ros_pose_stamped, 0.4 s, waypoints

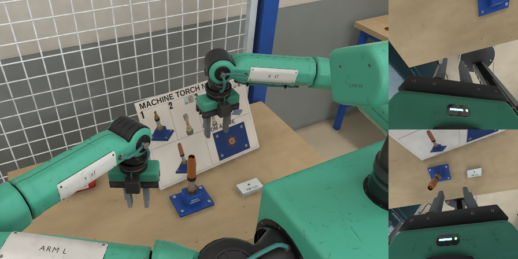R 587 -8 266, 0 0 -100, 0 -100 0, 48. L 459 274 230, 1 0 -100, -43 -90 0, 30. Base. Camera -156 415 938, 71 -34 -62, -43 -90 0
right_pose: {position: {x: 0.5866, y: -0.0076, z: 0.2662}, orientation: {x: 1.000, y: -0.001, z: -0.002, w: 0.002}}
right_gripper: {position: 0.0484}
left_pose: {position: {x: 0.4590, y: 0.2741, z: 0.2298}, orientation: {x: 0.975, y: -0.222, z: 0.004, w: 0.001}}
left_gripper: {position: 0.0296}
base: {forward: 0.0000, left: 0.0000, turn_left: 0.000}

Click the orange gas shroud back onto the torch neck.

finished: true
